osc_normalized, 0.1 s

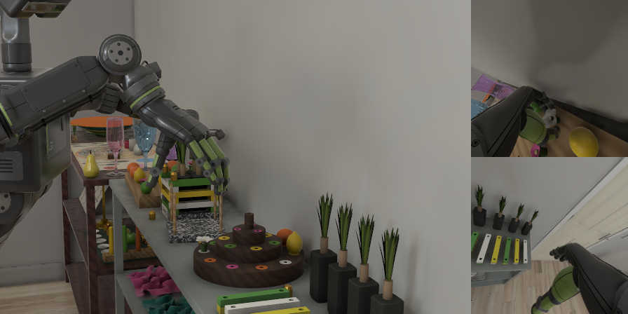R 432 -452 318, 0 0 -100, 98 -22 0, 96, tips 15 -12 123, 21 106 124, 4 106 125, -13 107 122, -28 104 102. L 369 785 64, -9 12 -99, -32 -94 -8, 33, tips 15 -22 125, 24 -70 125, 6 -70 125, -10 -40 66, -21 -39 59. Base. Camera 532 -1556 580, -2 98 -19, 100 2 1

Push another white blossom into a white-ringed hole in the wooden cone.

[0.000, 0.000, 0.000, 0.000, 0.000, 0.000, -1.00, 0.000, 0.000, 0.000, 0.000, 0.000, 0.000, 0.000, 0.000, 0.000, 0.000, 0.000, 0.000, 0.000, 0.000, 0.000, 0.000, 0.000, 0.000, 0.000, 0.000, 0.000, 0.48, 0.000, -0.010, 0.000, 0.000, 0.009, 0.000, 0.000, 0.009, 0.000, 0.000, 0.000, 0.000, 0.000, 0.000, 0.000, 0.000, 0.000, 0.000]
